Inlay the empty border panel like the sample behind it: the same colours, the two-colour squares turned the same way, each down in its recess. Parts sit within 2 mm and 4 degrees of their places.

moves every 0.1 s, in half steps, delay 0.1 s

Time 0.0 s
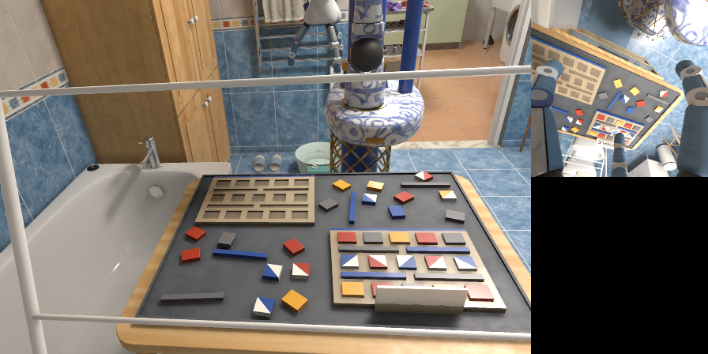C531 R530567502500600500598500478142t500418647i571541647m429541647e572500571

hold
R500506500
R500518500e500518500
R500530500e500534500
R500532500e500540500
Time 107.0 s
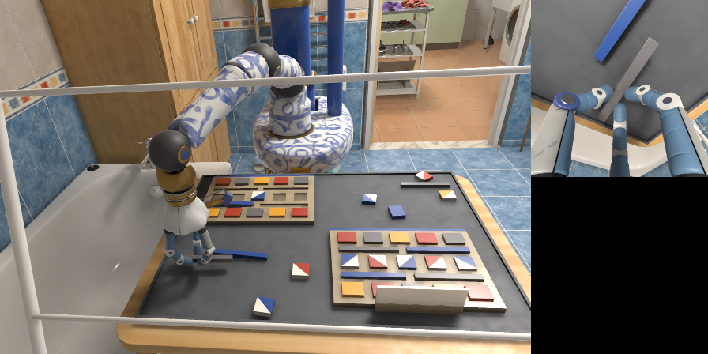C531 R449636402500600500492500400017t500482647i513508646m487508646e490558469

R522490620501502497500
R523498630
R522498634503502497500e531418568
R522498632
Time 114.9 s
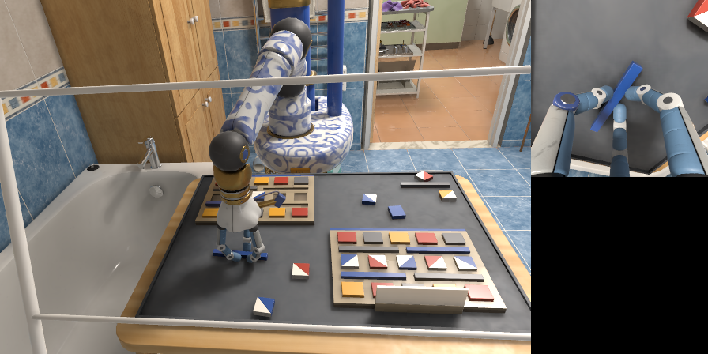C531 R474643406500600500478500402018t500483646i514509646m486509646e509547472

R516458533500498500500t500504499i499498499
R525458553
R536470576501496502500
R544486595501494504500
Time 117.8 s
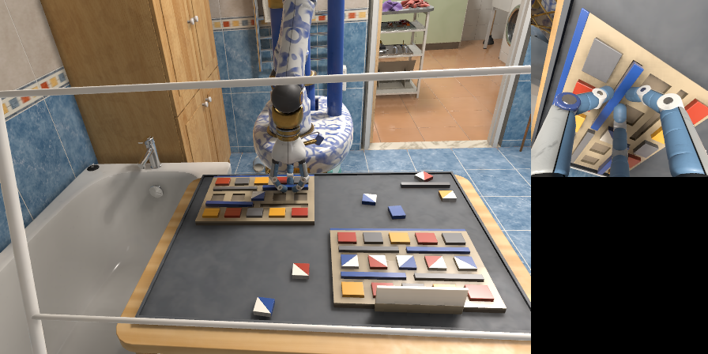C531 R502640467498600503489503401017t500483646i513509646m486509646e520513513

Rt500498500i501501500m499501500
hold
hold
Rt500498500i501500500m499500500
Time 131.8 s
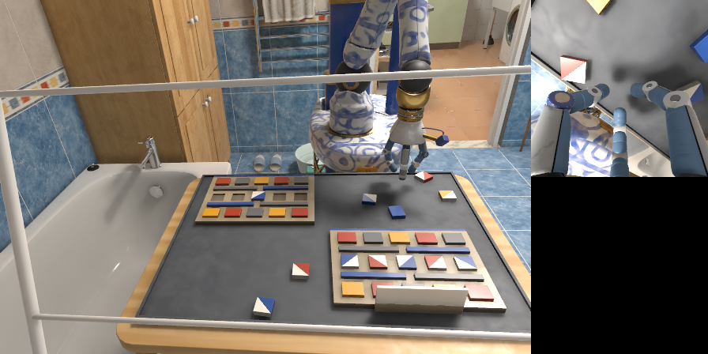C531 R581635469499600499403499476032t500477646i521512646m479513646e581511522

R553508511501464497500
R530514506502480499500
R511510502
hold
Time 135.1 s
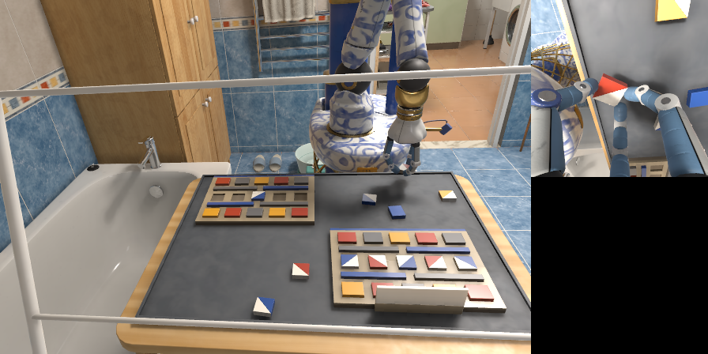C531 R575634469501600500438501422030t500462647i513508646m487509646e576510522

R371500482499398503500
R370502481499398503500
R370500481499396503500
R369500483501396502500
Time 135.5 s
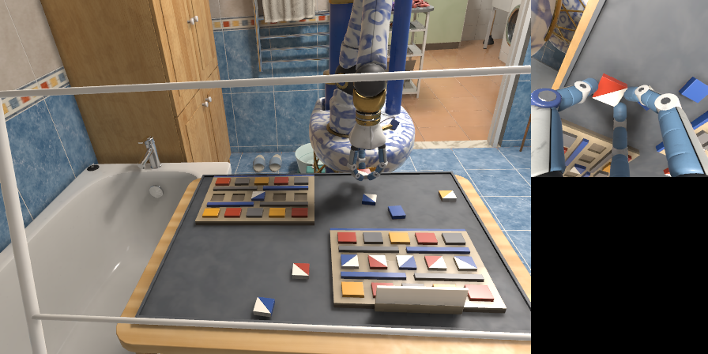C531 R549634466500600500506499400030t500462647i513508646m487508646e567509517

R369500483501396502500i500497499m502495498
R371502482499396503500
R371502482499398503500
R375502483499402503500e447522453
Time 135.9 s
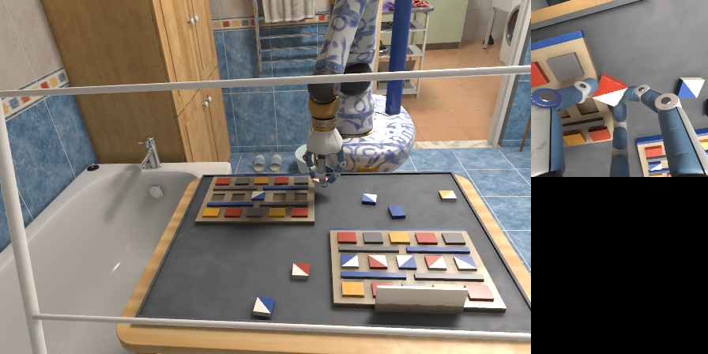C531 R523634462501600500572499431030t500461647i513507646m487508646e558512508

R390502484499414503500e450522461
R413504489499430503500e455520469
R442510493499454503500
R468514494498474501500
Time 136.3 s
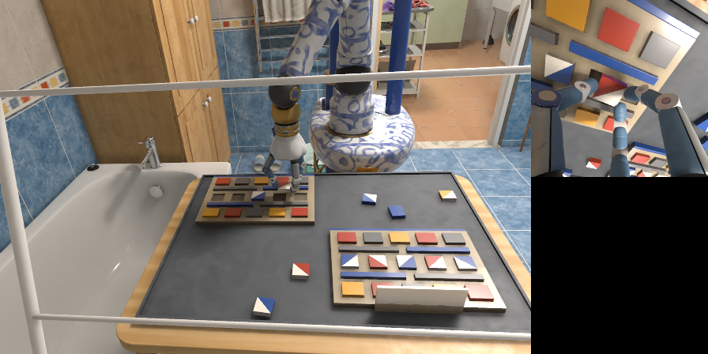C531 R502635460501600500598500481030t500461647i513507646m487508646e548516500

R486510496
R496504499
R500500500501500502500
hold
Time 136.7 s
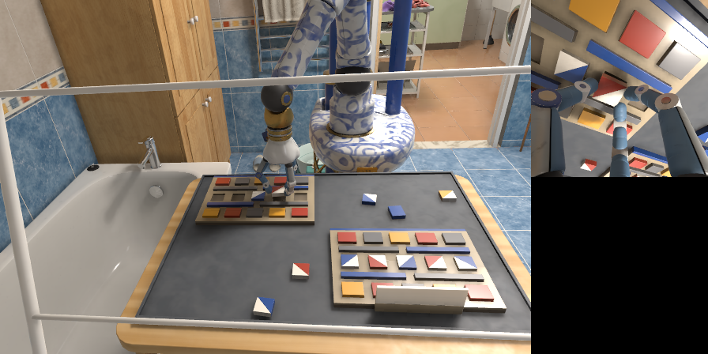C531 R499637459500600499599499488030t500461647i513507646m487508646e544518497

R500500500
R502502499500502500500
R503508497503506503500
R502512495504512505500
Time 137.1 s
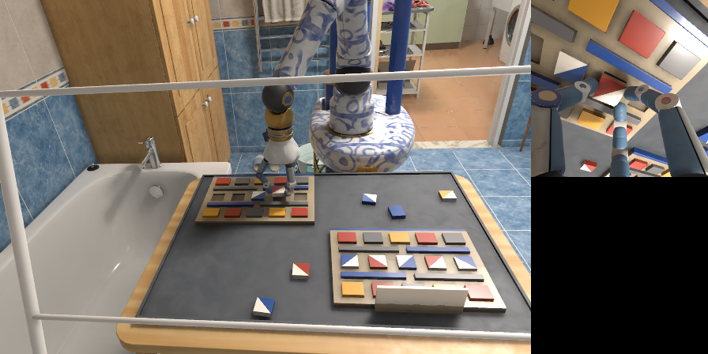C531 R499637459500600500599500487030t500461647i513507646m487508646e545518497

R501512496504510505500
R499508498
R500506500
R500504500
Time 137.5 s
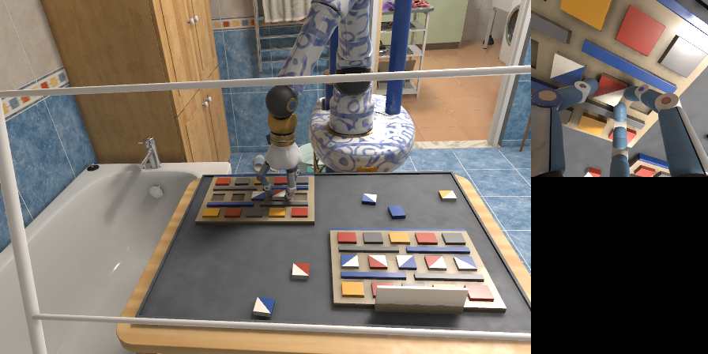C531 R499639459497600503598503482030t500461647i513507646m487508646e546520494

hold
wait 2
Rt500496500i501501500m499501500
hold
Rt500495501
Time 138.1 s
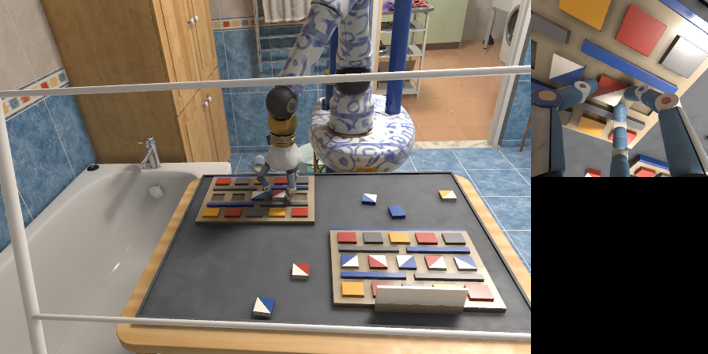C531 R499640459497600502598503482031t500461647i513507646m487508646e546520494

R500500500t500495500i501501500m498500500
Ri501501500
Ri502501500m498500500
Rm499501500
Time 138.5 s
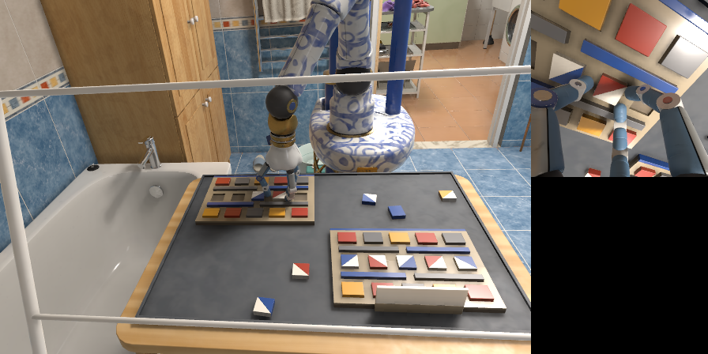C531 R499640459497600502598503482037t500454647i514508646m486509646e546520494

Rm499501500
Ri502500500m499501500
Ri502501500m498501500
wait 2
R502486499i504502500
R506474500
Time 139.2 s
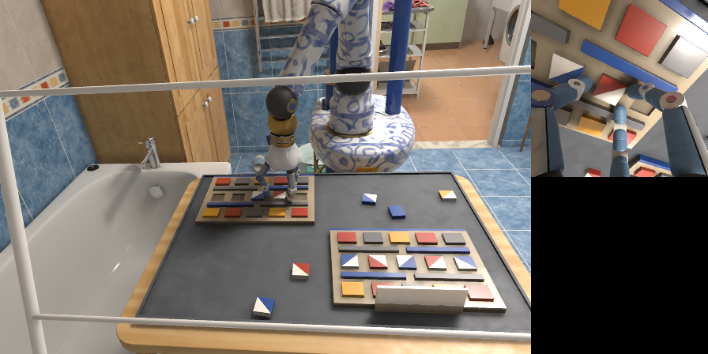C531 R499640459497600502598503482041t500454647i517510646m484510646e546520494

R523476498499502498500t500501500i503502500m499500500
R547486494499504498500
R578494487499506498500m499500501
R605498486499506498500
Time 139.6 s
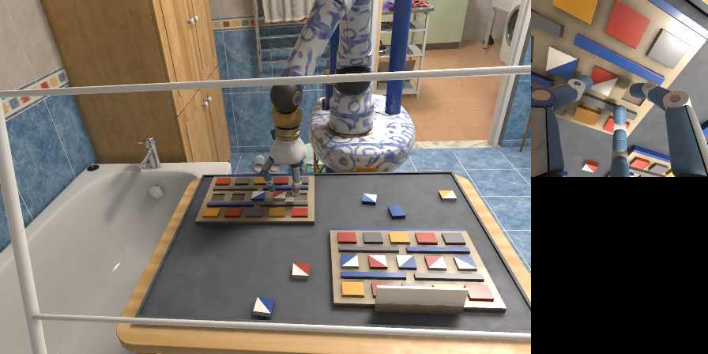C531 R504636458498600502598502481044t500454647i521512646m483510646e549517498

R621498482499508498500
R631498481499510498500
R632500483499510498500e552492520
R629500481497508497500e550496516
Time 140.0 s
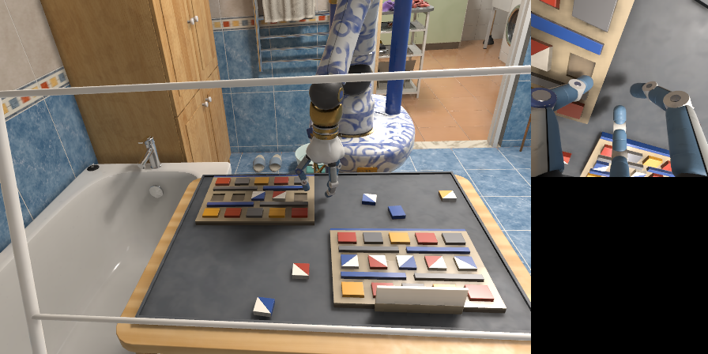C531 R528635454498600501597502475044t500455647i521512646m482511647e558514502

R615502484499508496500
R593502488499508496500
R561508491
R532512495499502498500
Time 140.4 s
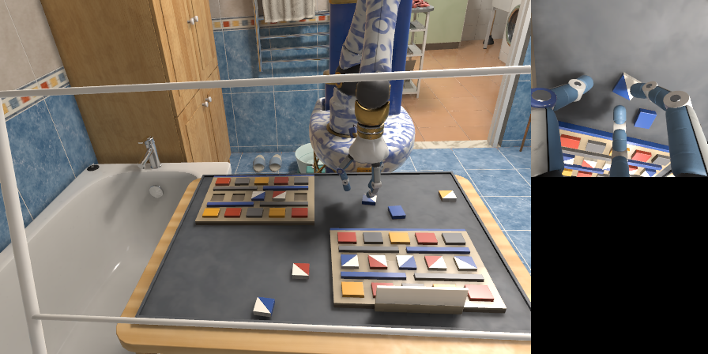C531 R552636451499600500595501469044t500455647i521512646m482511647e567514505

R512510498
hold
R500500500
hold
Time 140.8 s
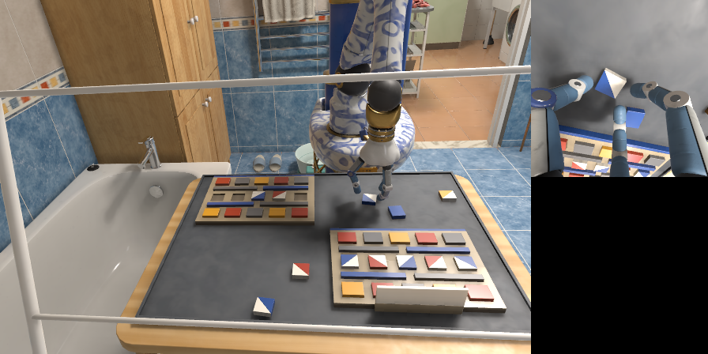C531 R556637450500600500595500468044t500455647i521512646m482511647e569514504

Rt500491500m497502500
hold
hold
hold
hold
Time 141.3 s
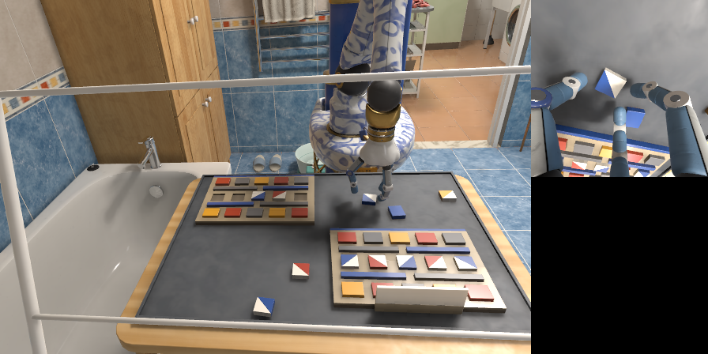C531 R556637450500600500595500468052t500446647i521512646m480512647e569514504

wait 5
R503518501t500505500i497498501m505497500
R504536501t500511500
R503530501t500512500i496498500m505497500
Rt500512500i495497500m504497500
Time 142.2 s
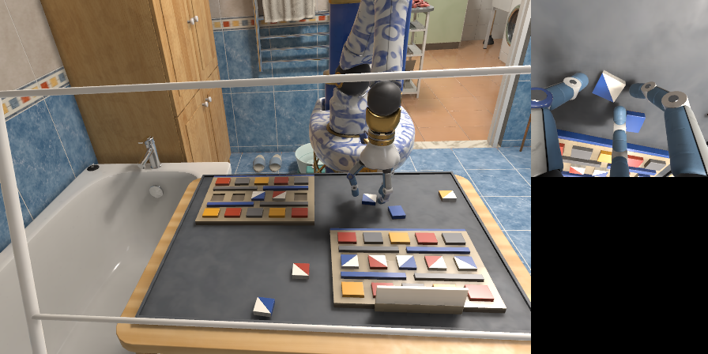C531 R557641450500600500595500468046t500451647i519511647m482511647e569516501

Rt500512500i495498500
Rt500512500
Rt500501500i498498499m503498499
Rt500502498i495495496m507495496
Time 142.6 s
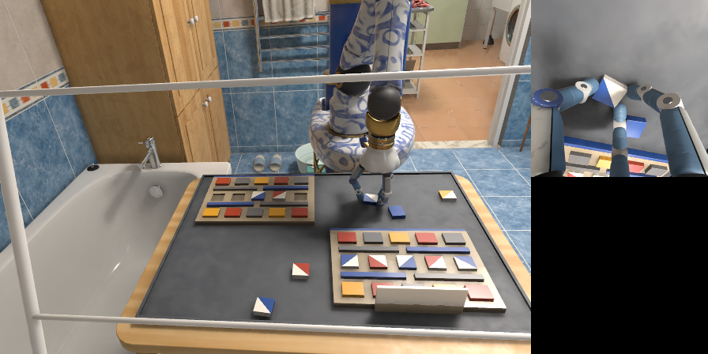C531 R557642450500600500595500468033t500463647i515510647m485509648e569516500

R500498500
R497484499500504500500t500507498i494496498m507495497
R492468501500514500500i497498500m504496499
R480462503500534500500
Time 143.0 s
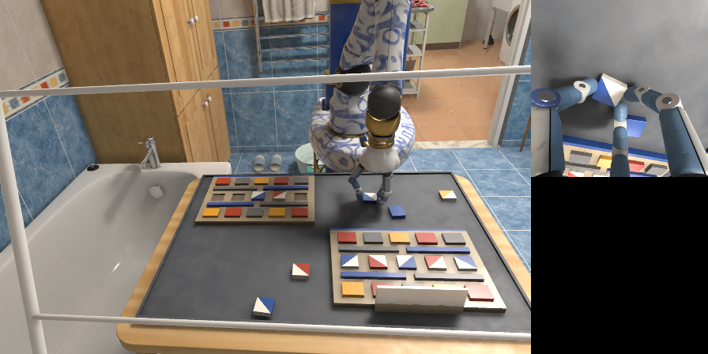C531 R556641450500600500595500467029t500461646i512507645m489508646e569516501

R466464506500556500500t500506499i498497499m503494498
R451478507500578500500
R439492509502596499500
R436500510502606499500e506506487
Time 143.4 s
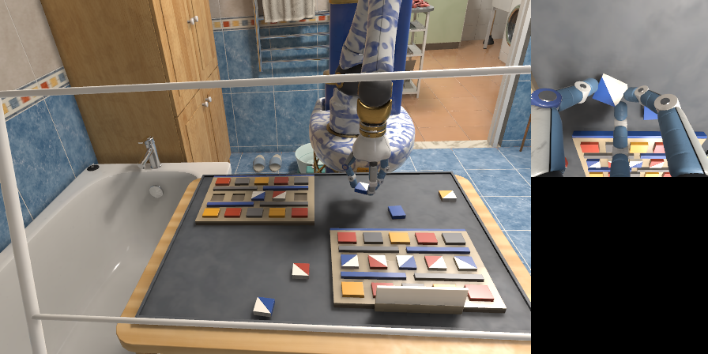C531 R550635451500600499576500435028t500462647i512508646m489508647e568513506

R436500510500608500500e509508484
R436500510501608502500i499497499m502493498e508510480
R433500509501608502500e504512475
R431500510500608500500e505516473
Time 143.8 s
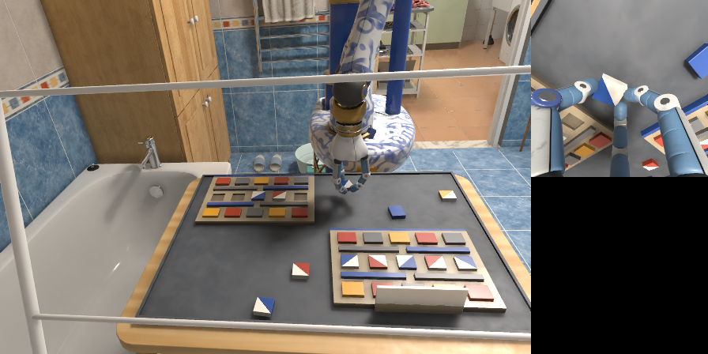C531 R537634454500600500509500400028t500462647i512507646m489508647e569515503

R434500511500608500500
R436500510500606500500
R434500511501608502500
R434500511501608502500e505530454
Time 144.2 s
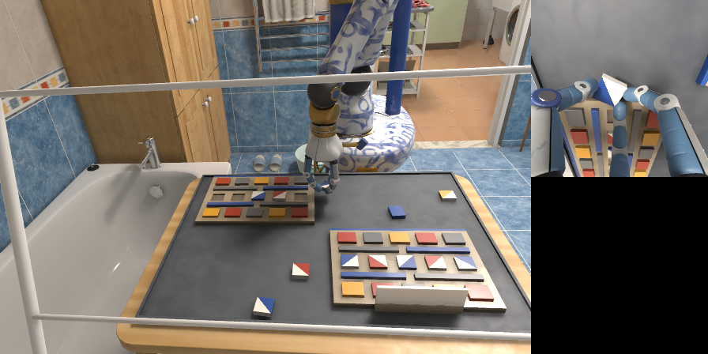C531 R523634456500600500436500423028t500461647i512507646m488507647e569518496

R436502510500604500500e503534450
R445502507500590500500
R456504507500574500500
R472510506500550500500
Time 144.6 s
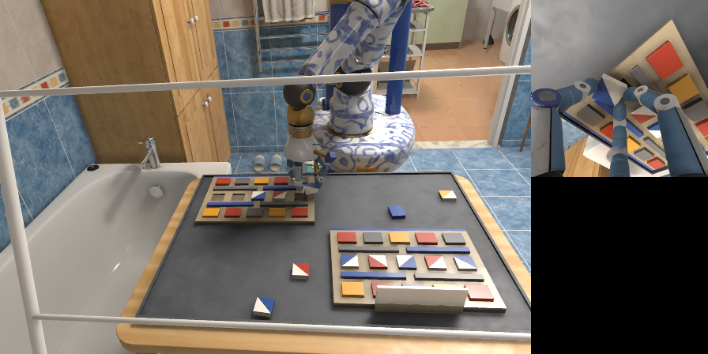C531 R510635458500600500401500486028t500461647i512507646m488507647e570525487

R482516504500528500500
hold
hold
R500500500
